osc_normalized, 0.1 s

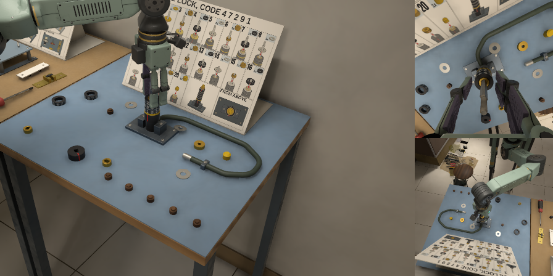R 797 -97 114, 0 0 -100, -42 -91 0, 48. Base. Camera 80 -643 679, 70 37 -61, 52 -85 8

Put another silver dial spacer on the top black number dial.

[0.001, 0.001, 0.058, 0.000, 0.001, -0.041, 0.20, 0.000, 0.000, 0.000]
